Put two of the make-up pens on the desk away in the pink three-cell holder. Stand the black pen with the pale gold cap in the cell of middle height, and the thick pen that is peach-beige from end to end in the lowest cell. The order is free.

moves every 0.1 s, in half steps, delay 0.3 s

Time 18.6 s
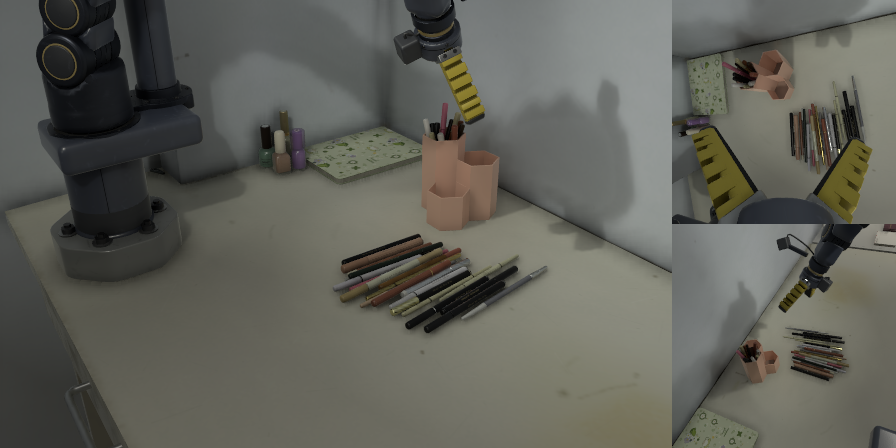C528 R530568458522587543535534413088e484489438

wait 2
R498504496502498500500
R495510492502496498500
R493516489504494498500e503510488
R488522483506492497500e504514483
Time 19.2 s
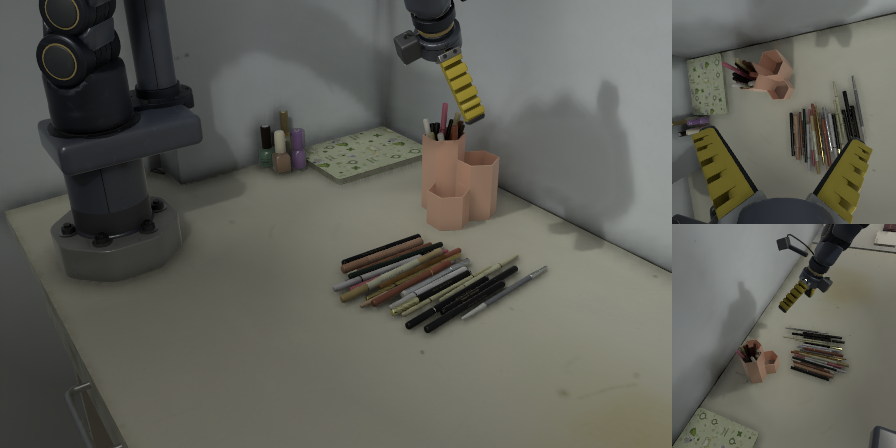C528 R530568458522587544536535413088e484490438

R486528479506490495500e504522476
R483534476507488493500e503526470
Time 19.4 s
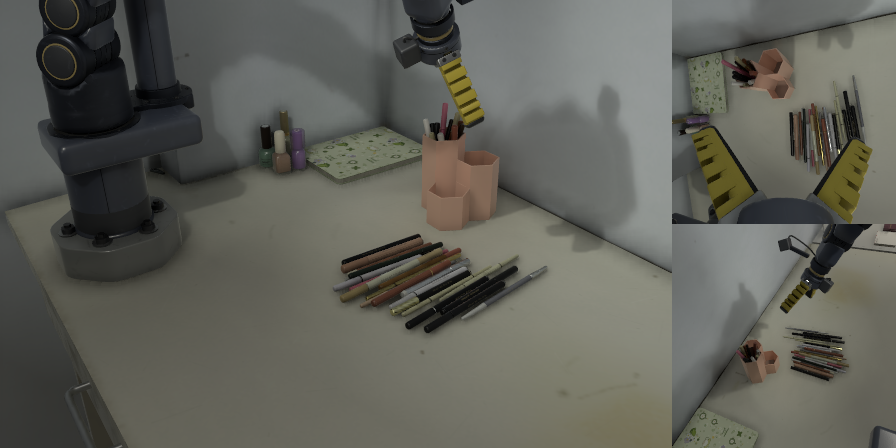C528 R530569457522587545537535414088e484491437

R481538472509488491500e500532464
R481540468509490487500e498536458
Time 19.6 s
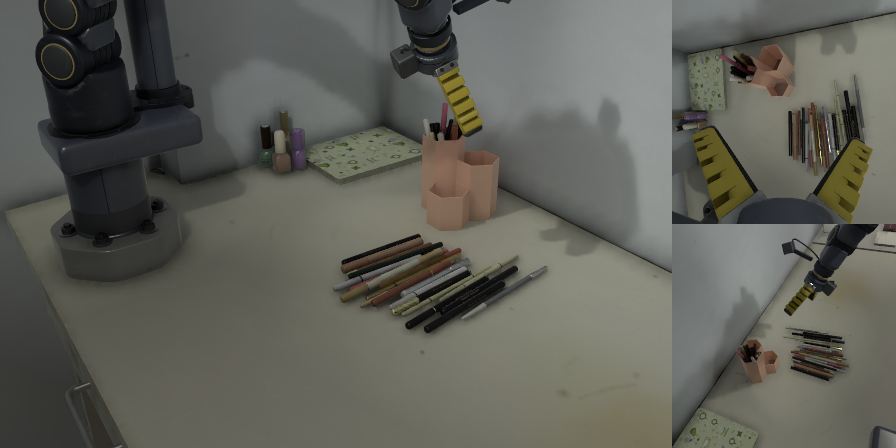C528 R528572455522585548540537416088e484493434

R478542466510490483500e493538454
R476544464510490481500e491544451
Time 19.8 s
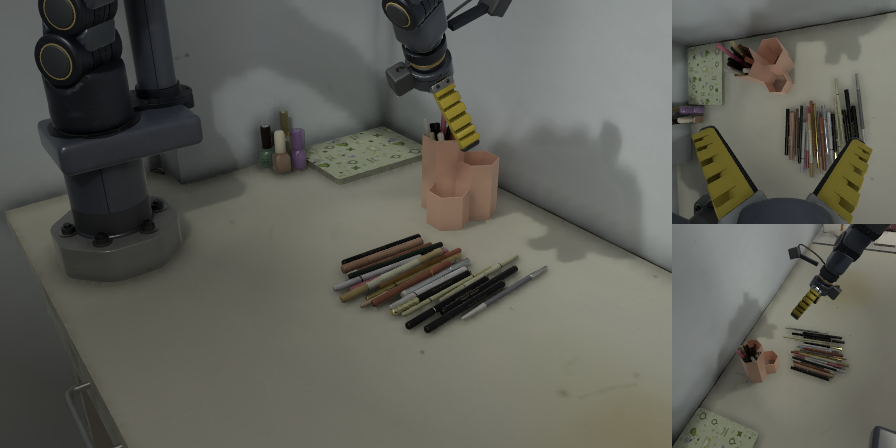C528 R526577452522582552547538420088e485497430

R476544462508492479500e487546449
R476544460507494475500e481546448
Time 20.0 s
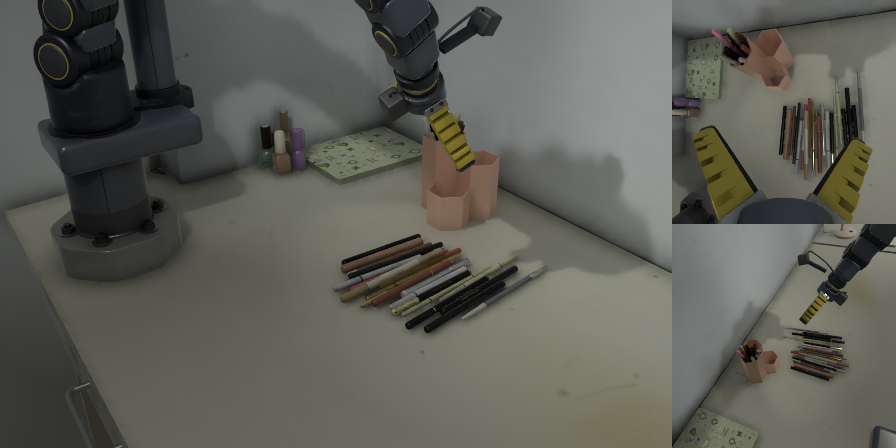C528 R524580449524580555550538423088e484501425

R474544458505496473500e477550448
R474542458501500474500e473548451
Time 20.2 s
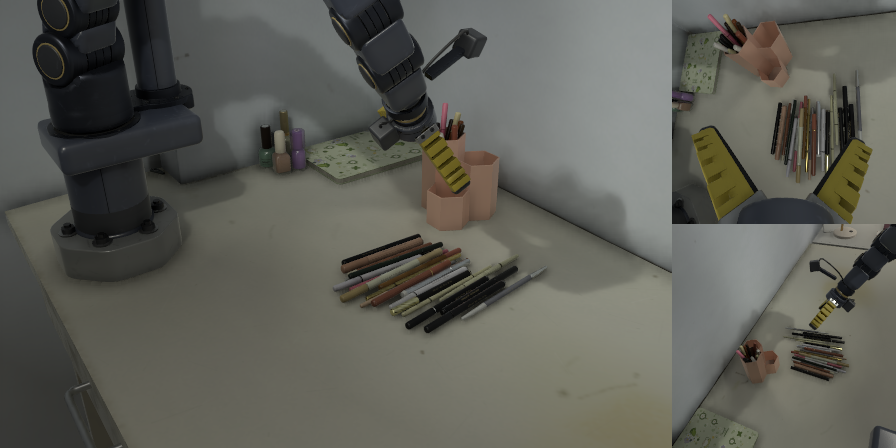C528 R522585445528576559556537426088e482506419

R474542458499502472500e469548453
R474542458497502472500e469548455
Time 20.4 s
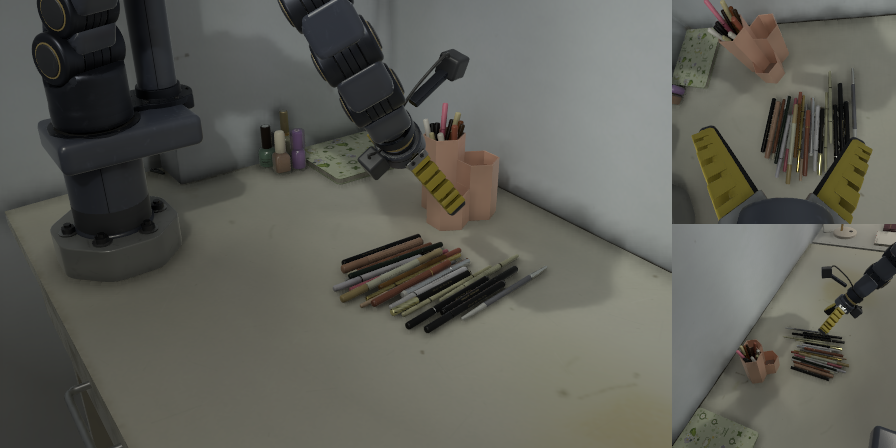C528 R519590440534571562561534428088e480511413

R476538460493504475500e468544459
R476534462492506477500e464540464
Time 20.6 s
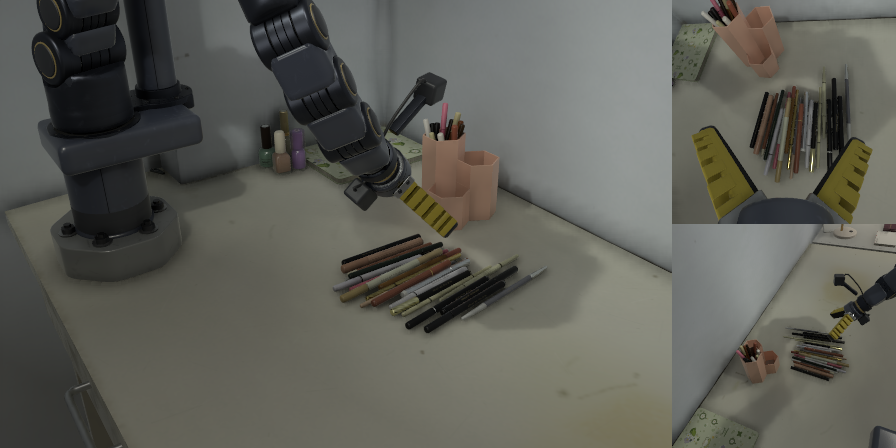C528 R515596435543566562564526428088e477517408

R475532468492506481500e467538469
R477530472492506483500e471534475
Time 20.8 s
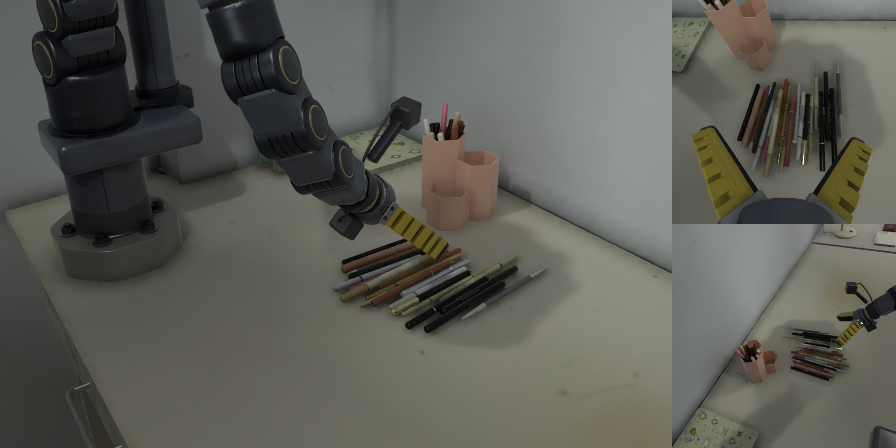C528 R513599431549563561565520427088e473522403

R479524476491504487500e474528481
R484520480491504491500e478520484
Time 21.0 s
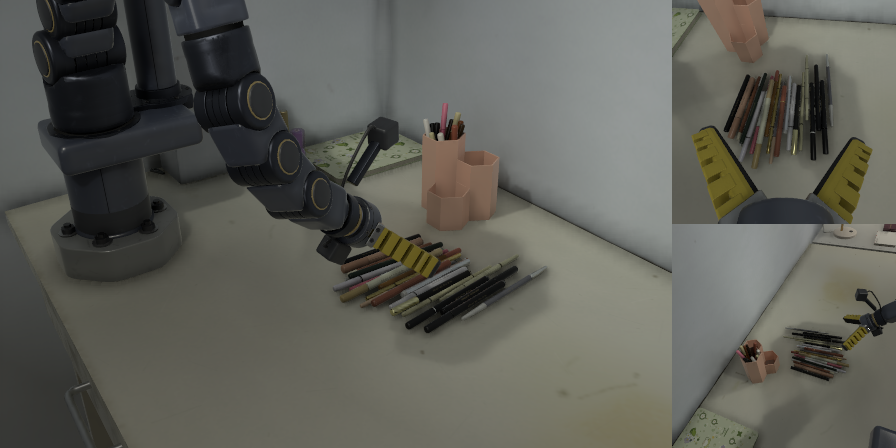C528 R510603427556560557564513424088e469526400

R488514485493504493500e485516490
R493510493e491512493
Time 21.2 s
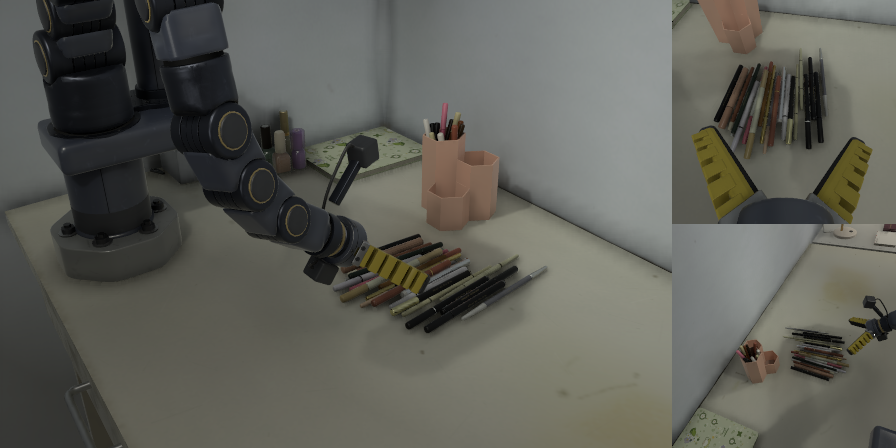C528 R508606424561558554563506423088e466529397

R498504498500500498500e496506496
Re500502500
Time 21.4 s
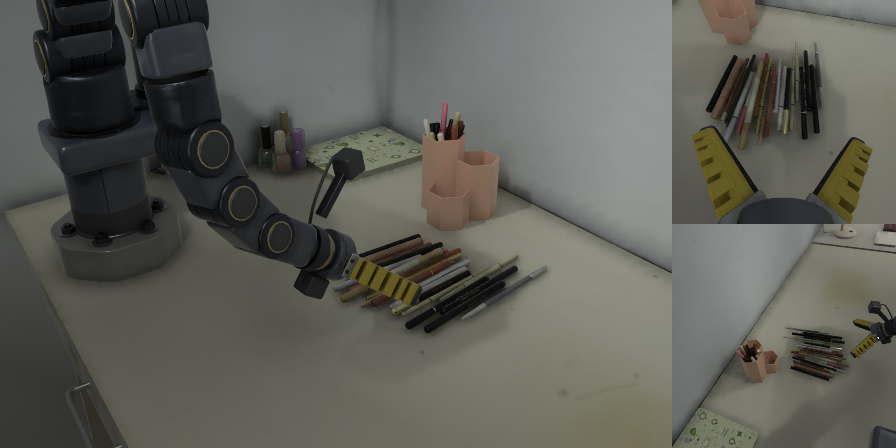C528 R506608422564558551562501422088e465531396

hold
hold
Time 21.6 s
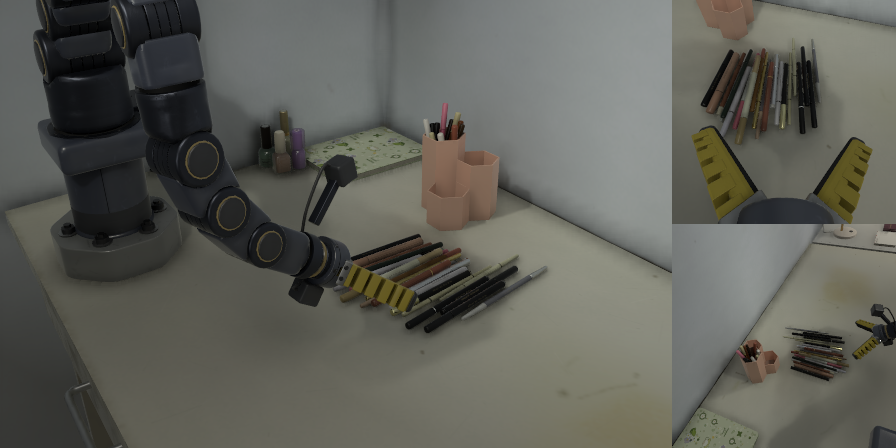C528 R506609422564558551562500421088e464532395

R498508498500500500460
R498514498500500500460
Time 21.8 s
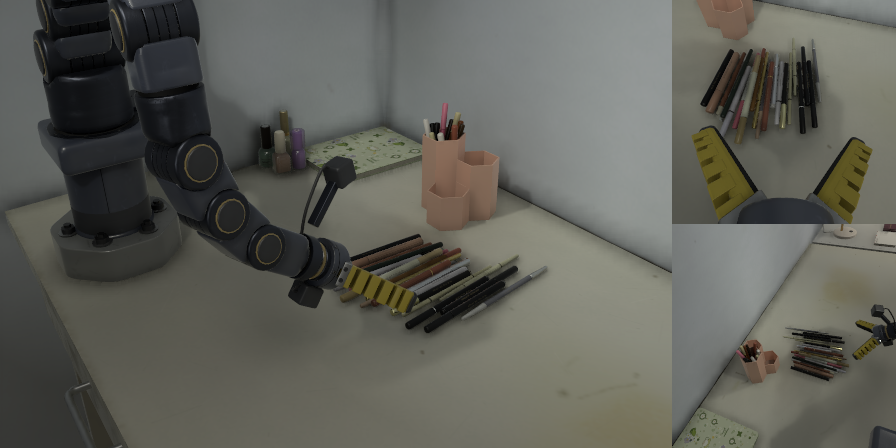C528 R506609422564557551562500422088e464532395

R500520500498500500460
R500524500498500500460
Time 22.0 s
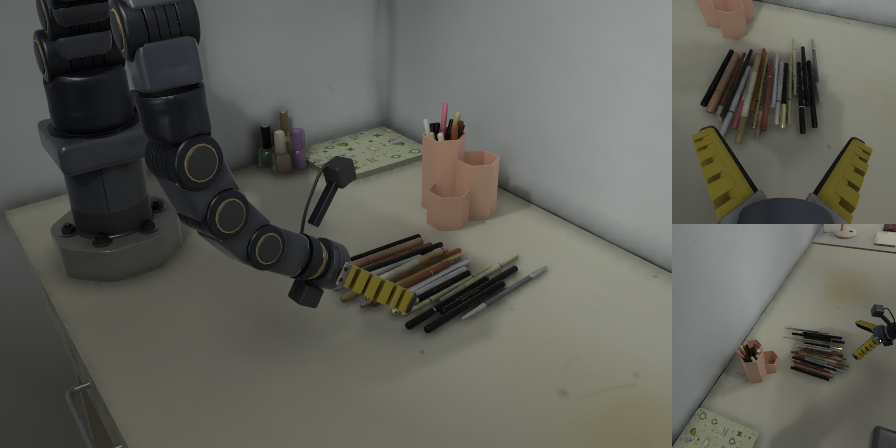C528 R505610422564557551562500422076e464532395

R500526500500500500463
R500526500
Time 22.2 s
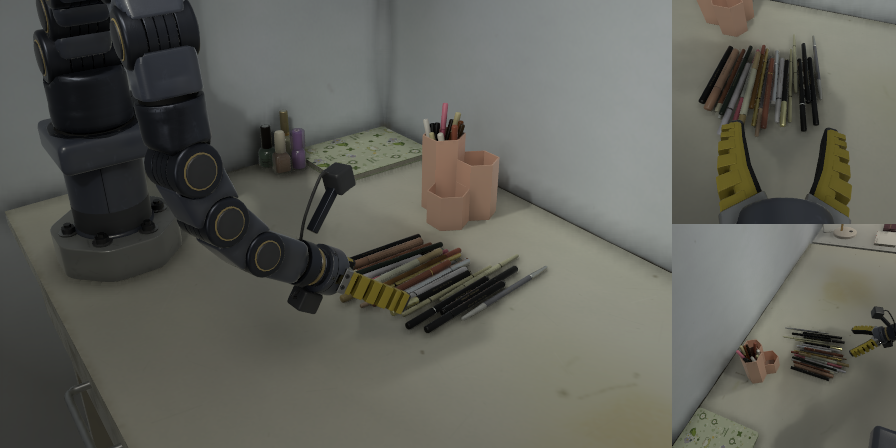C528 R505612422564558551562500422042e464534395

R500526500
R500524500
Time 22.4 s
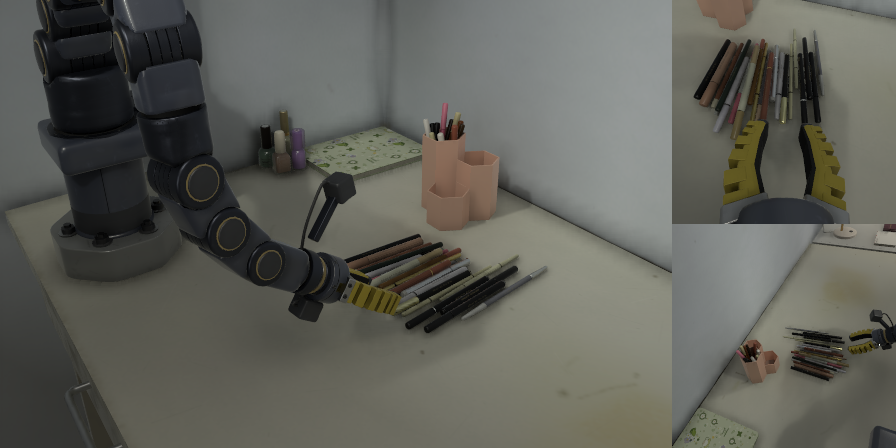C528 R505615422564558551562500422013e464537394

R500522500
R502520500
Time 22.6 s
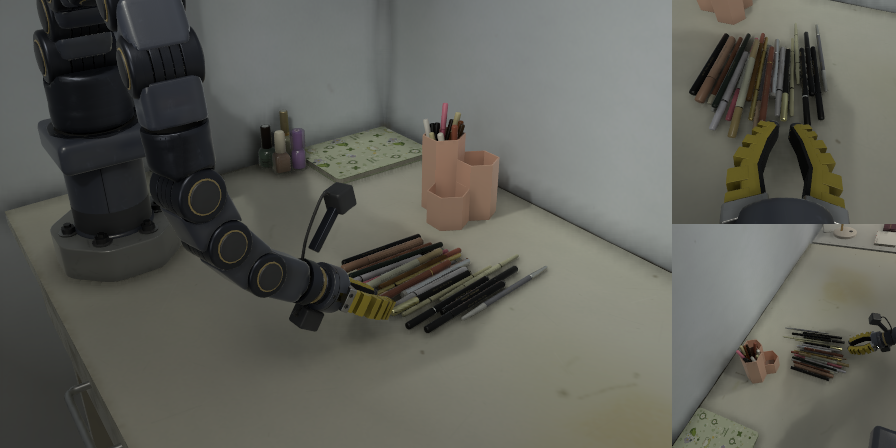C528 R505618422564557551562500422011e465540394

R502516500
R502512500500500500503
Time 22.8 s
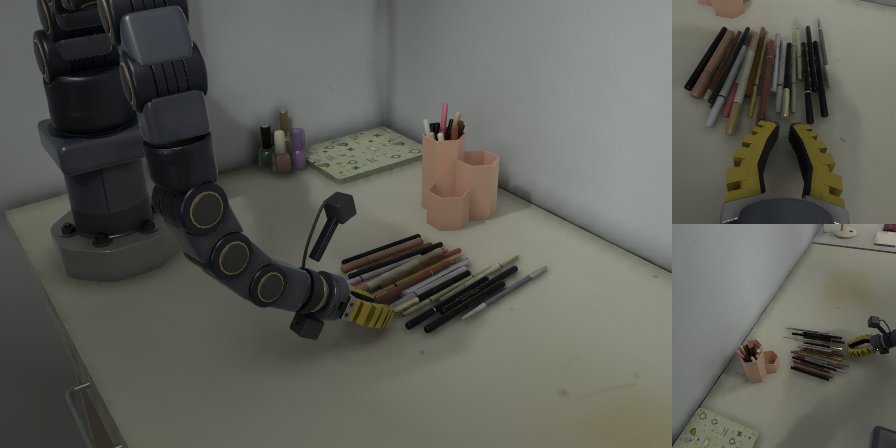C528 R505620422564557551562500422011e465542393

hold
R500512502500500502496
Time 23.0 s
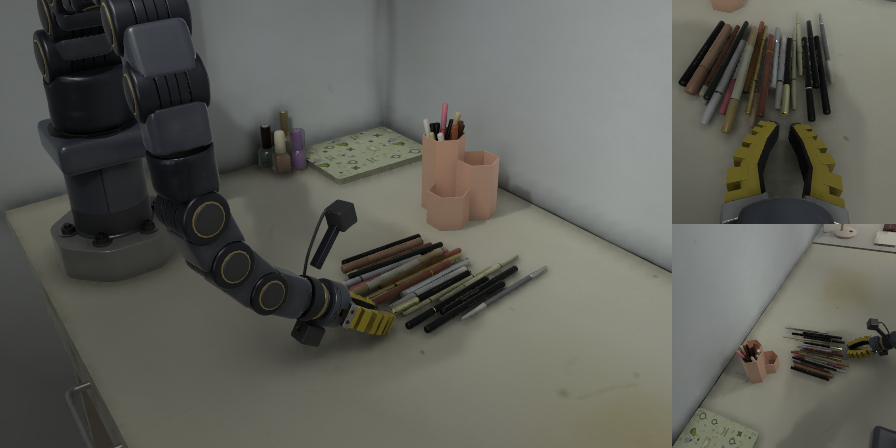C528 R505621422564557551562500422012e465544393

hold
hold
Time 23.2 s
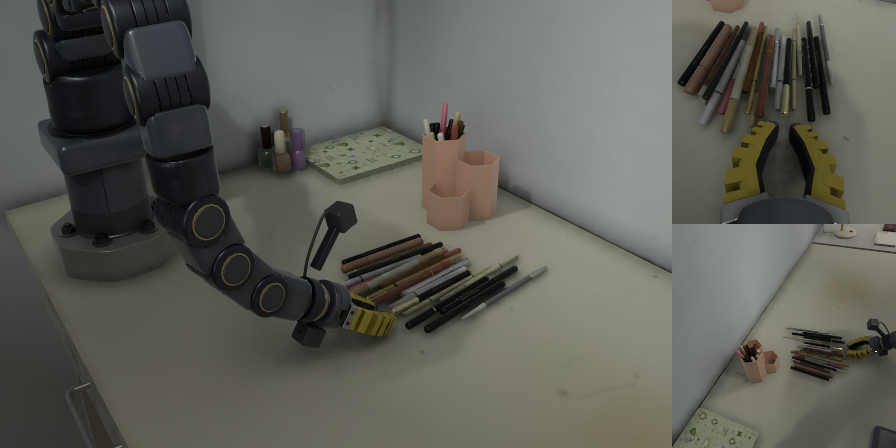C528 R506621422564557551562500422014e465544393

hold
hold
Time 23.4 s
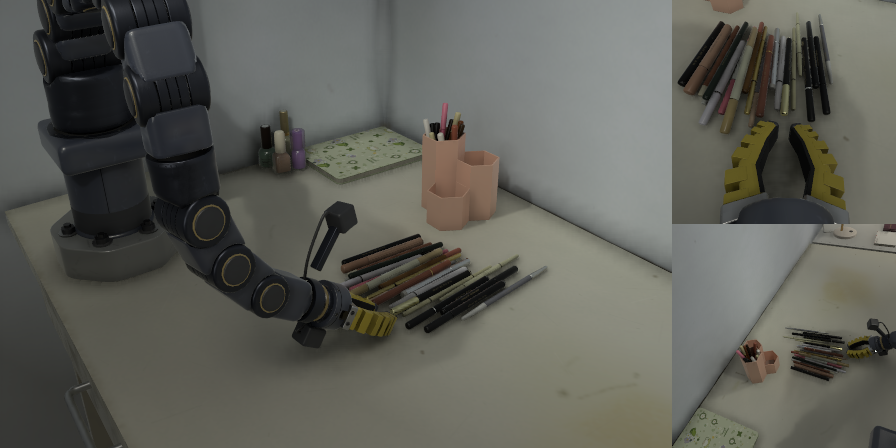C528 R506621422564557551562500422013e465544393

R504508504
R509504509
R518502516
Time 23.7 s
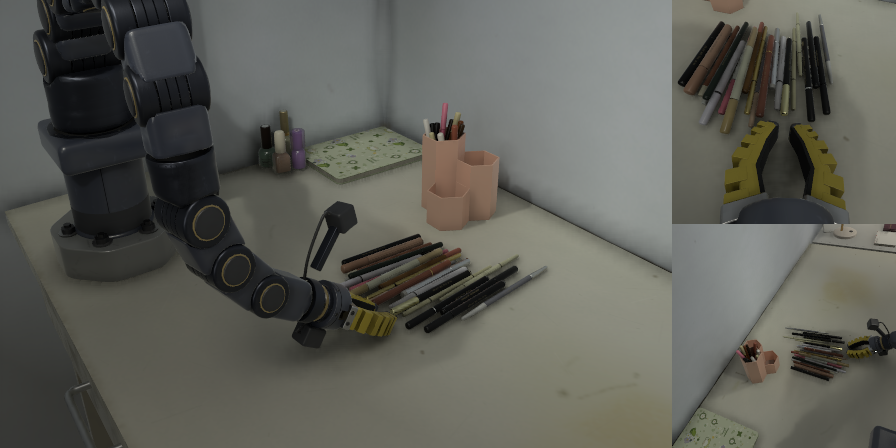C528 R506621422564557551562500422013e465544393

R526502521
R527502523
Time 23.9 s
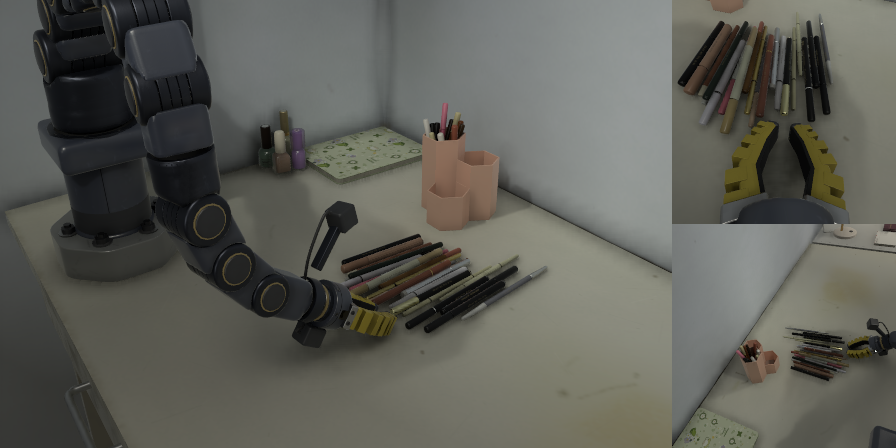C528 R506621422564558551562500422012e466544393

R527504523
R522504518
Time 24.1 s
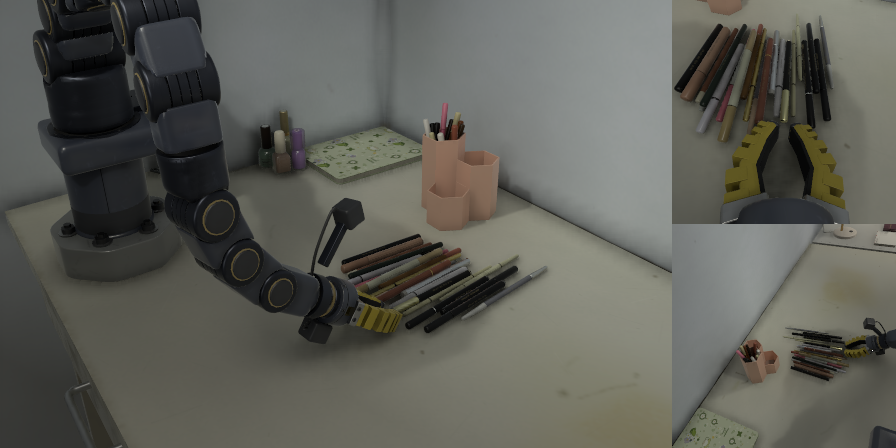C528 R509621424564558551562500422012e468544395

R516506514500498500503
R511508509
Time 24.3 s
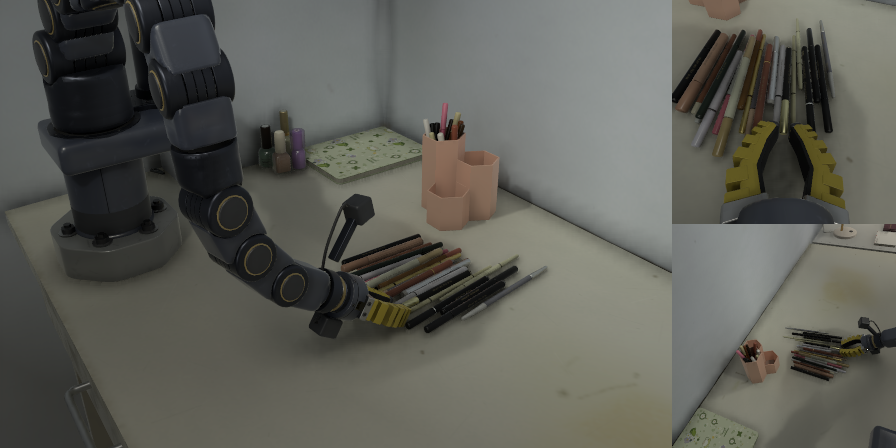C528 R511621426564558551562500422012e471544397

R507508505500500500493
R505508506
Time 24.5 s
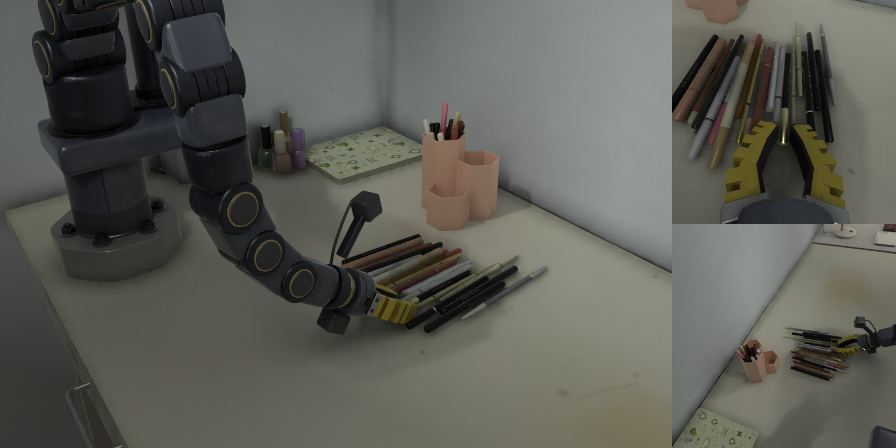C528 R513621427564558551562500422015e472544398

hold
R502508504500500500497
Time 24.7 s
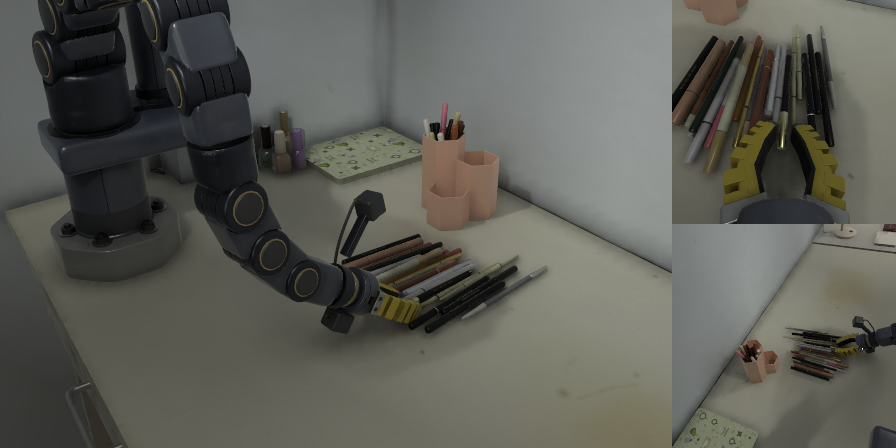C528 R513621427564558551562500422015e472544398

hold
hold
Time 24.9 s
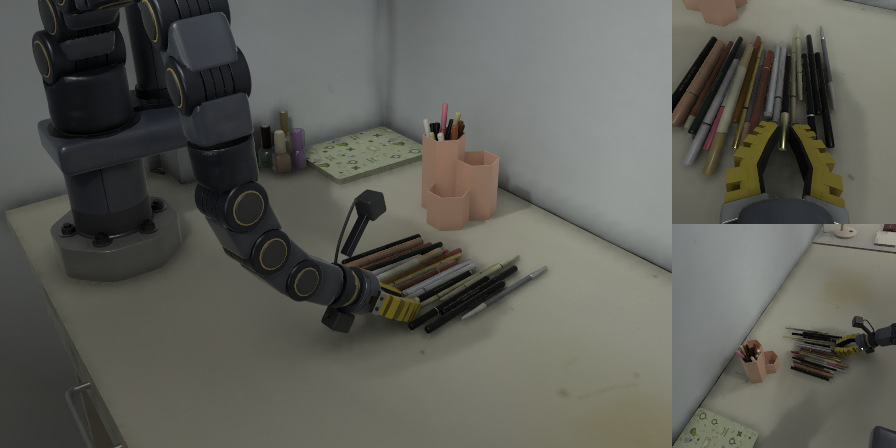C528 R513621428564557551562500422008e472544398

hold
hold
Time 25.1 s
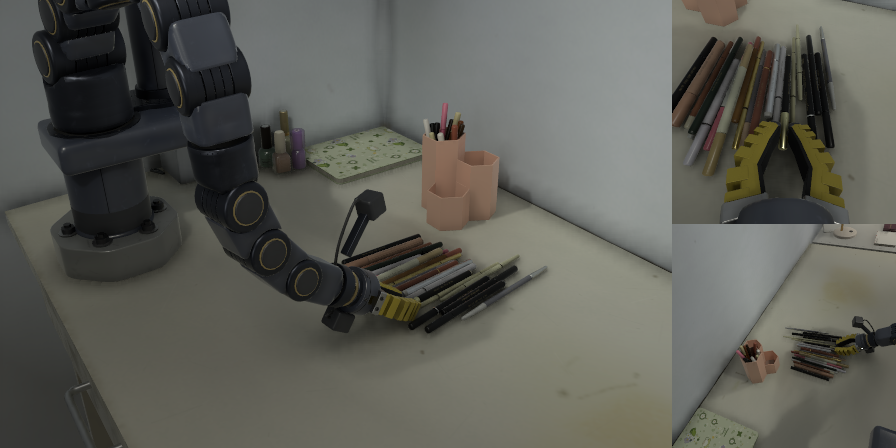C528 R513621428564557551562500422007e472544398

R502508504
hold
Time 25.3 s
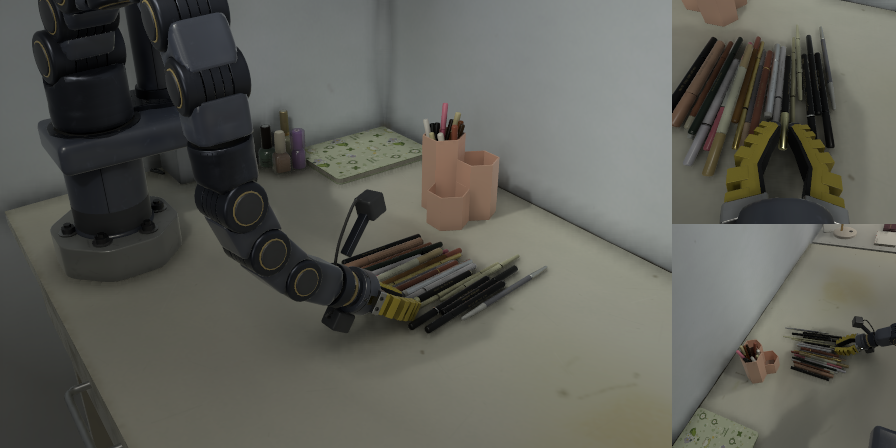C528 R513621428564557551562500422007e472544398

hold
hold
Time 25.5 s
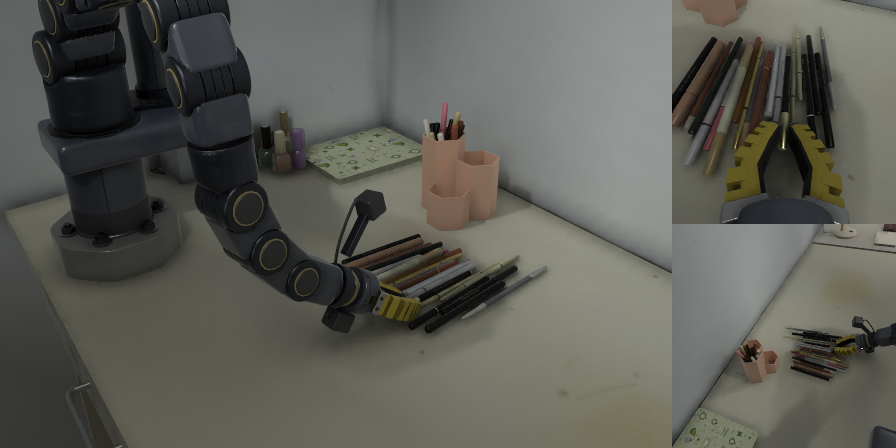C528 R513621428564557551562500422007e472544398

hold
R502504504
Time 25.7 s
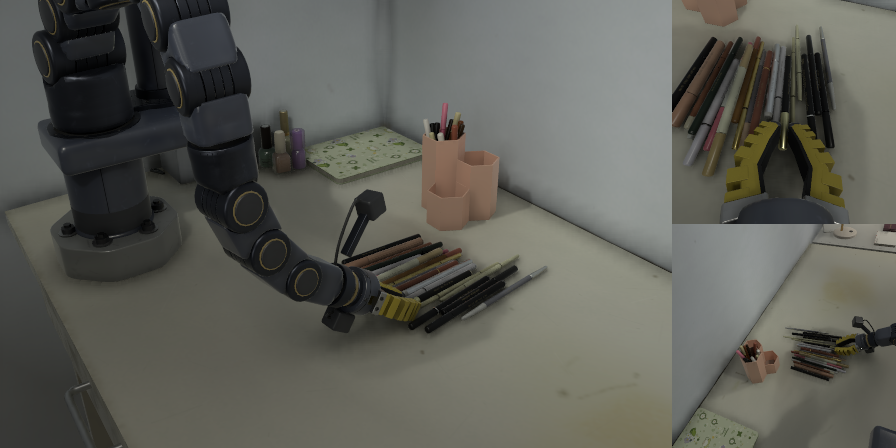C528 R513621428564557551562500422007e472544398

R502498504
R502486504
R500474500
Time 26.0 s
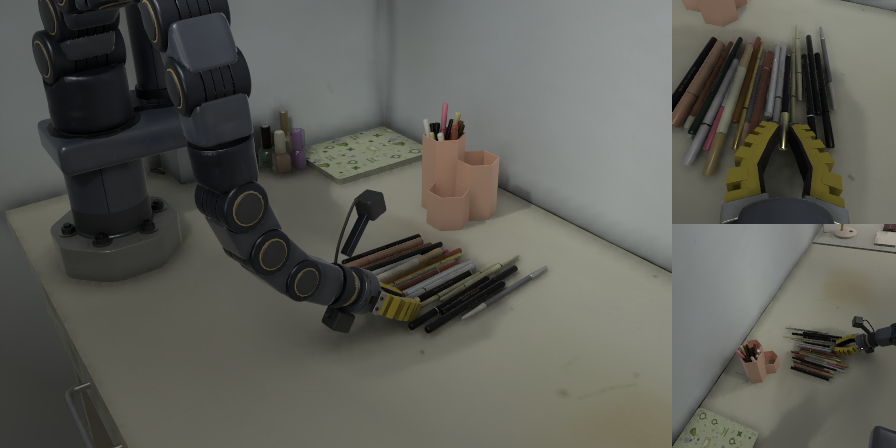C528 R513621428564557551562500422007e472544398

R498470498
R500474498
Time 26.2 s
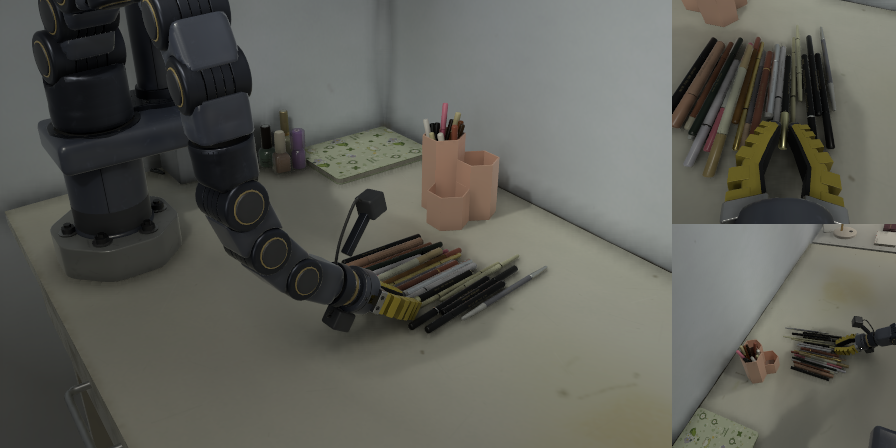C528 R514620428564557551562500422005e473543399

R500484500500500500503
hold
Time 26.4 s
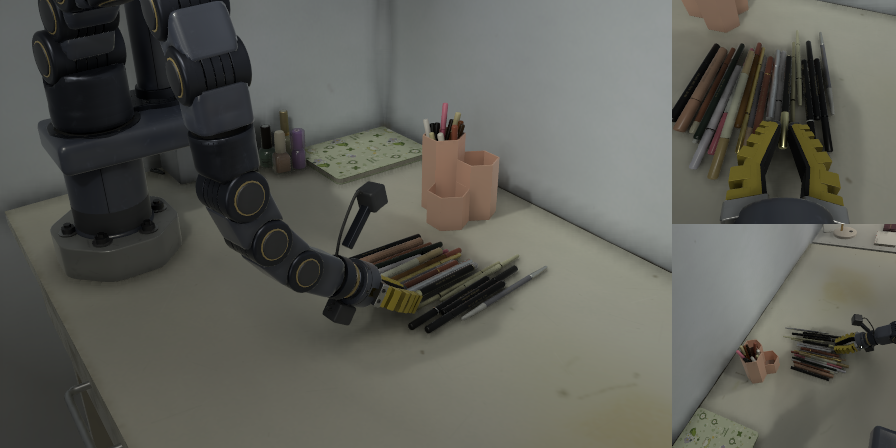C528 R513618428564557551562500422007e472540399

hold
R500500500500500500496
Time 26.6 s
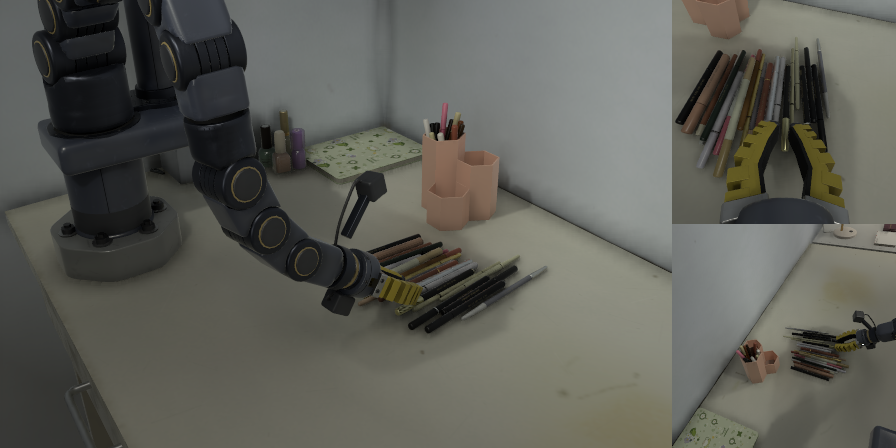C528 R514615428564557551562500422004e472538399

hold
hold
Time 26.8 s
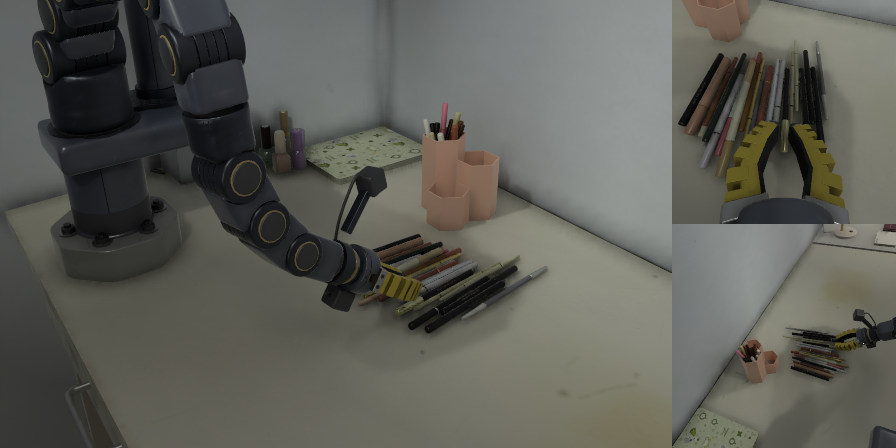C528 R513615428564558551562500422010e472537399

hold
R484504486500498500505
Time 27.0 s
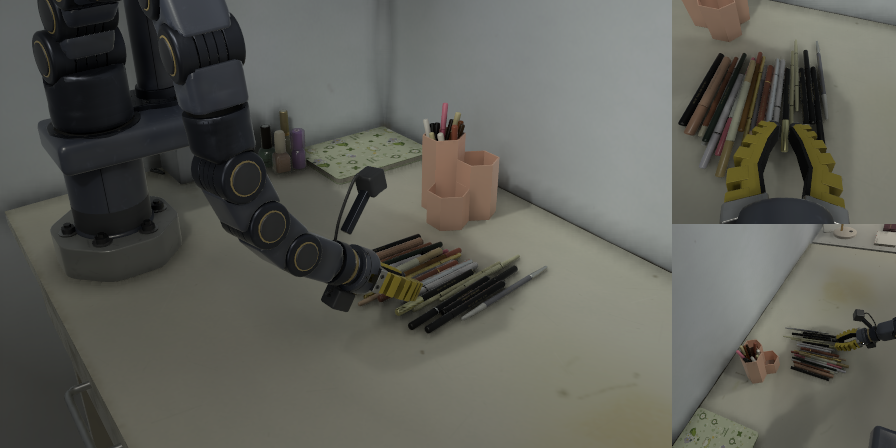C528 R514615428564558551562500422005e472537399

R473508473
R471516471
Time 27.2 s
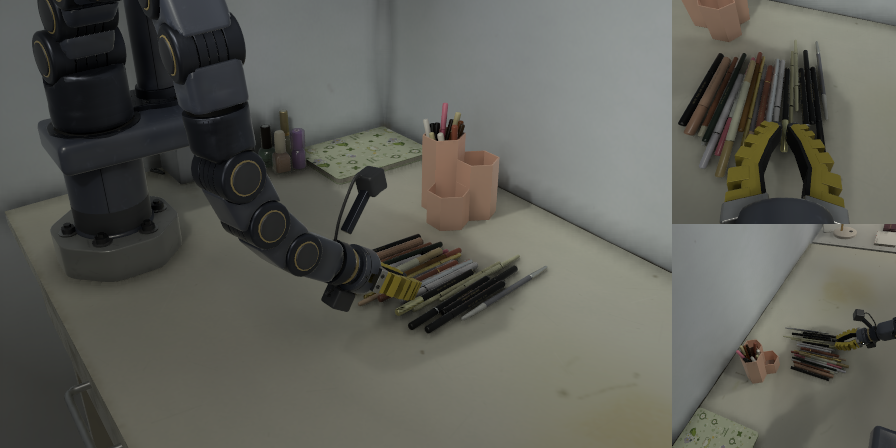C528 R514615428564558551562500422005e472537399

R475524472500498500500
R484524482
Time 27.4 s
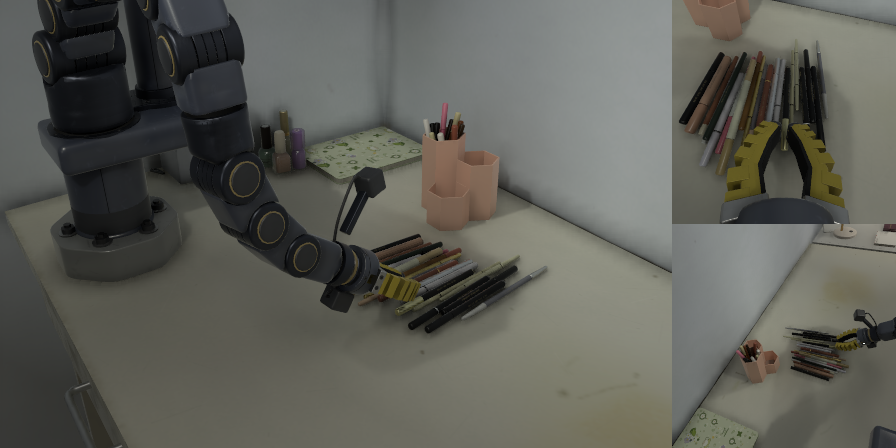C528 R511615426564558551563500422012e469538397

R493518493
R498510500
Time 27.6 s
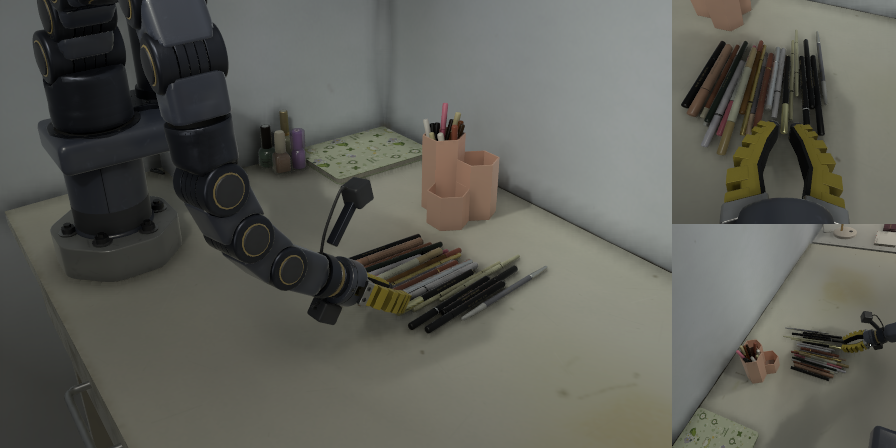C528 R508618422563557552563500423012e467541394

R500504502
hold
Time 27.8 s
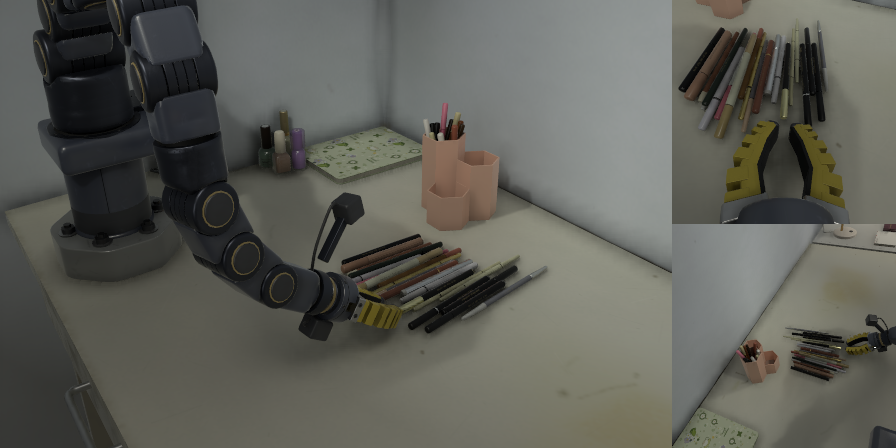C528 R507620421563557552564500423012e466543393

hold
R504502504
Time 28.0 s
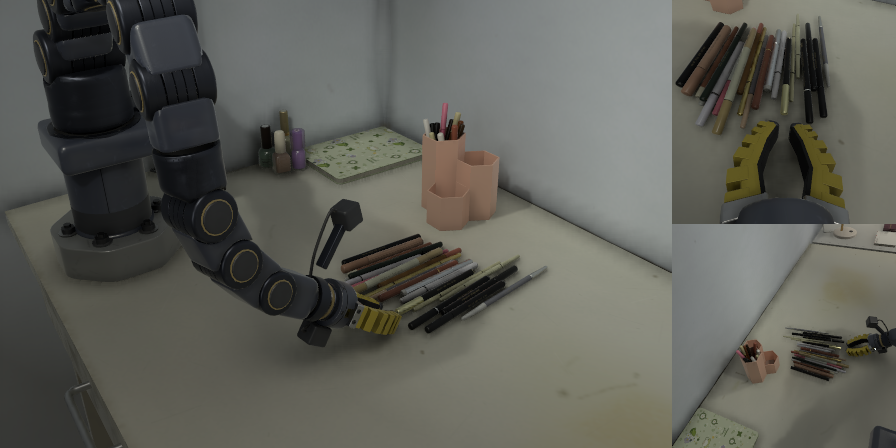C528 R507621421563557552564500423012e466543393

R511504507500498500500
R517504512
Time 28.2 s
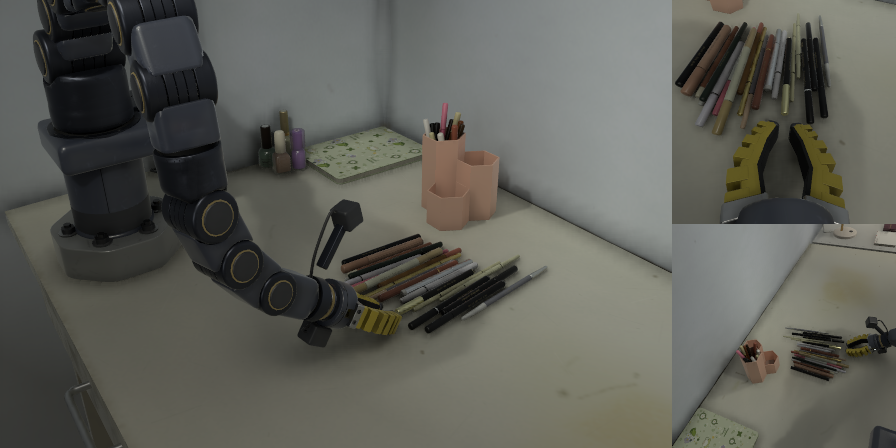C528 R507621421563558552564500423012e466543393

R522502518500498500500
R527504523
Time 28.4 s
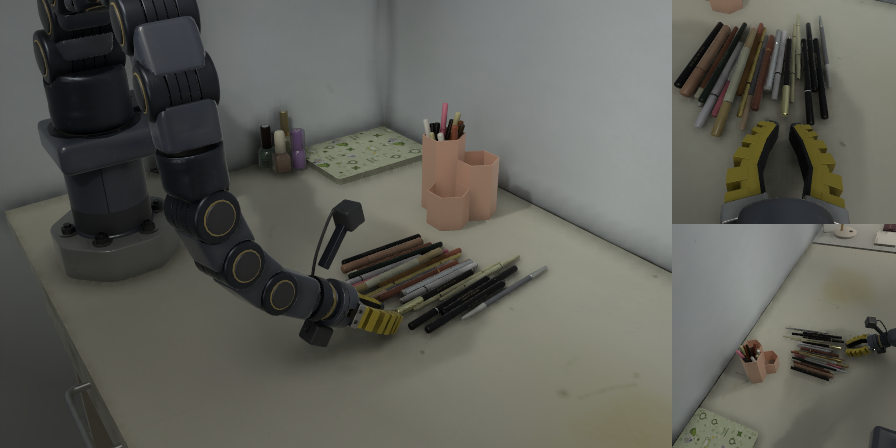C528 R508621422563558552564500423012e468544394

R527504523
R522506522
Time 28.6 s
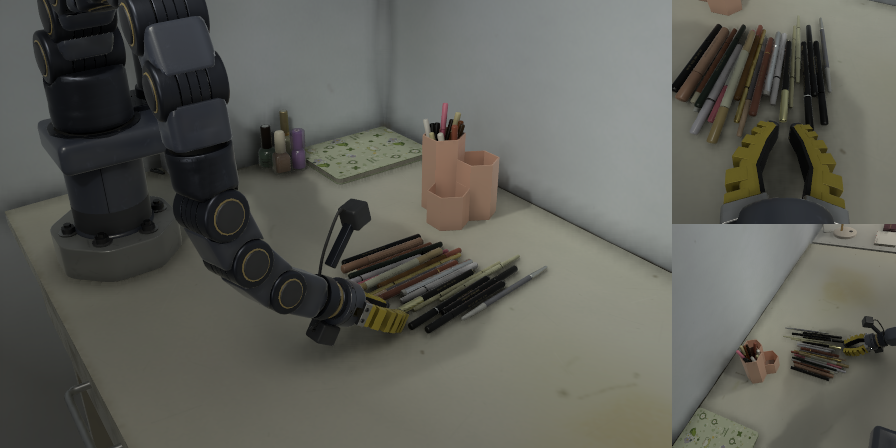C528 R511621424562558553565500424012e470544395

R518506516
R511508511
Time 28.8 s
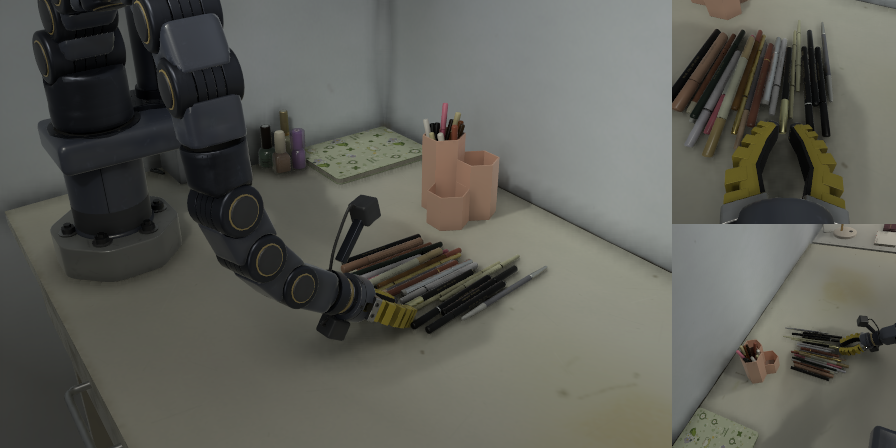C528 R513621426562558553565500424012e472544397

R507510507502500500494
hold
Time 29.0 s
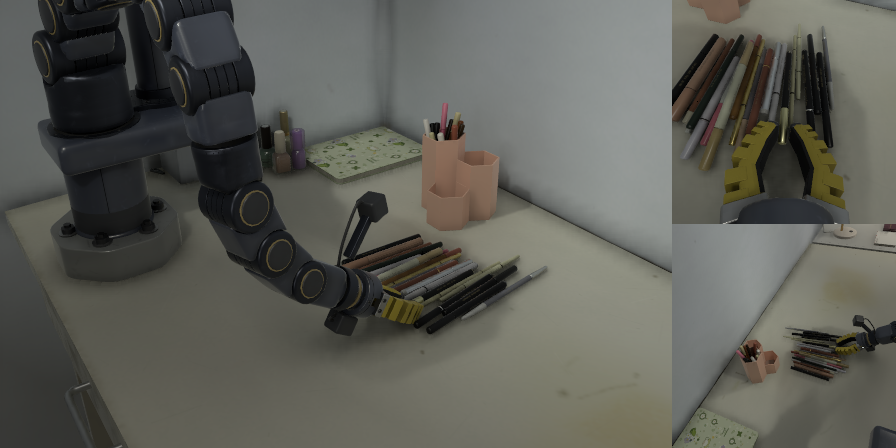C528 R514621427562558553565500424012e474544398

hold
R505510506500500500497
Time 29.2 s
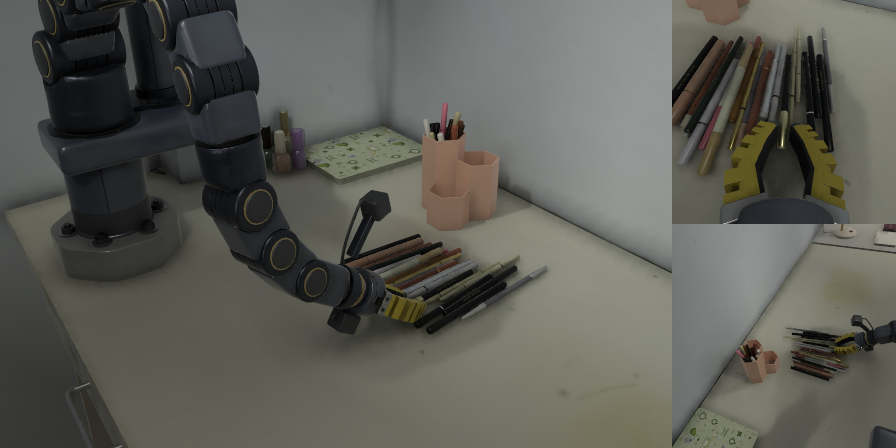C528 R514621427562558553565500424012e474544398

hold
R503510506
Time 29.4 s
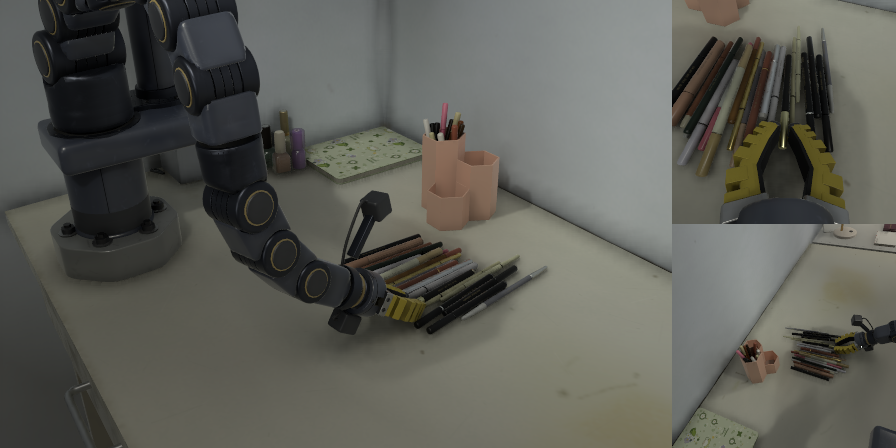C528 R515621427562557553565500424008e474544398

hold
hold
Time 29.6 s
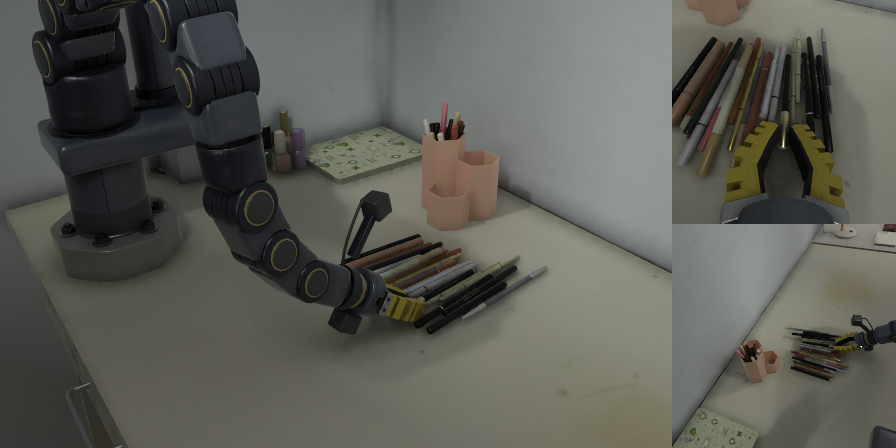C528 R515621427563557553565500424007e474544398

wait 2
R505508506
R503504506
R503500506
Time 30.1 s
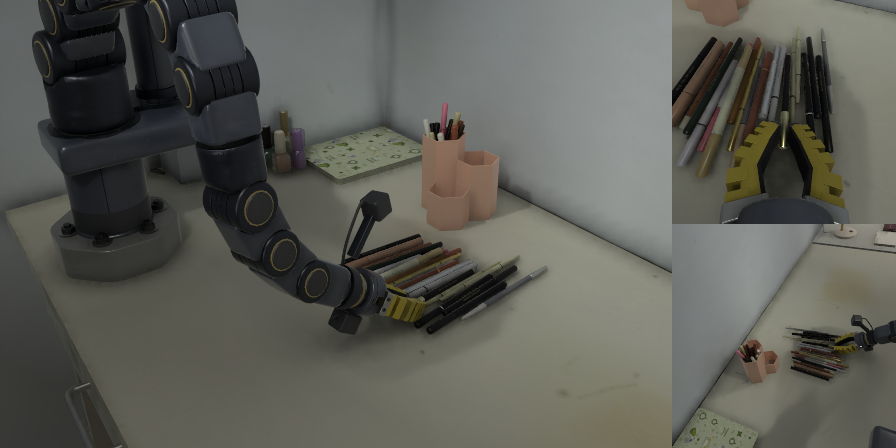C528 R515621427563557553565500424007e474544398

R502488504
R500476502
